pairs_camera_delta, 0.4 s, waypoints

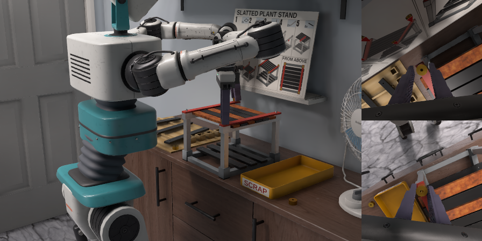R 147 -4 1591, 1 96 28, -2 -28 96, 25. L 219 -96 1893, 16 92 36, 20 32 -92, 34. Base. Camera 642, -2 -96 -27

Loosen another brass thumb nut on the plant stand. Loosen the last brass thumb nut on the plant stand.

R: position x=+0 y=+0 z=+0 rotation rx=-0.8 ry=-43.3 rz=-12.3 grip=-2 | L: position x=+0 y=+0 z=+0 rotation rx=-7.3 ry=-41.4 rz=-15.8 grip=-11 | base forward=+0 left=+0 turn_left=+0.0
